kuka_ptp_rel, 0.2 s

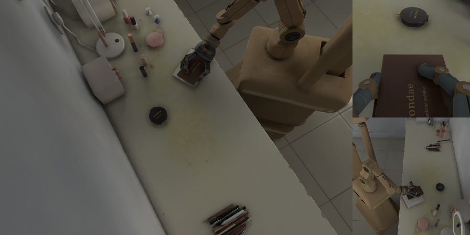R joints -14 18 129 -63 -51 135, 375 233 63, 36 77 -52, 93 -36 10, 55, tips 0 -39 122, 10 15 121, -10 47 122. Torso joints 253. Camera 242 667 982, 15 -26 -95, -96 -27 -8

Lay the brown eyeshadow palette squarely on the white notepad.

PTP_REL {A1 9.60, A2 0.30, A3 1.03, A4 -6.44, A5 -7.29, A6 1.71}
GRIP(40.3)
